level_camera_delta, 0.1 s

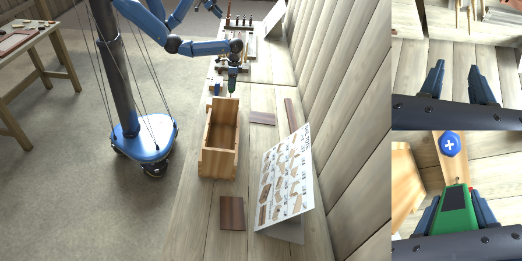R 195 791 1191, 0 100 0, 15 0 99, 46. L 155 601 1713, 71 71 1, 11 -12 99, 40. Base. Camera 993, 0 69 72, 100 1 0

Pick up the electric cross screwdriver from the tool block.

R502463508500500499490 L499500500 B500500500
